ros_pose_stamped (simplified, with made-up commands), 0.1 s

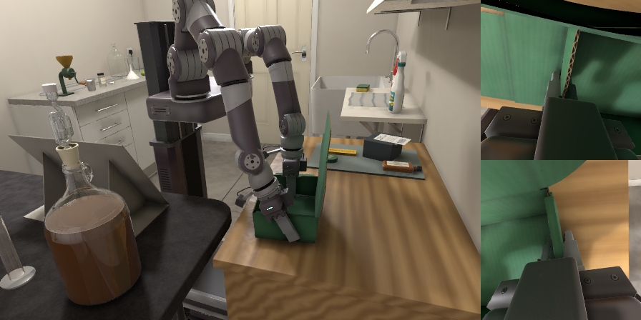R 429 -383 24, 49 3 -87, 15 -99 5, 15. L 371 -161 19, 0 0 -100, 16 -99 0, 6. Base. Camera 578 -1034 519, -37 84 -40, 92 38 -5
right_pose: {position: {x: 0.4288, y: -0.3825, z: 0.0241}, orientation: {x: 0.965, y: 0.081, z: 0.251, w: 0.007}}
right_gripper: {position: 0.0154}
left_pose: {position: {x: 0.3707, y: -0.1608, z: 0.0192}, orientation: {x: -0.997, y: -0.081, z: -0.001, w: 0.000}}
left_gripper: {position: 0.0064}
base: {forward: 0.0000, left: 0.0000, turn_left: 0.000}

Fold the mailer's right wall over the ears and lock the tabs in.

right_pose: {position: {x: 0.4288, y: -0.3799, z: 0.0099}, orientation: {x: 0.962, y: 0.081, z: 0.262, w: 0.006}}
right_gripper: {position: 0.0131}
left_pose: {position: {x: 0.3693, y: -0.1584, z: 0.0081}, orientation: {x: -0.997, y: -0.081, z: 0.003, w: 0.001}}
left_gripper: {position: 0.0036}
base: {forward: 0.0000, left: 0.0001, turn_left: 0.000}
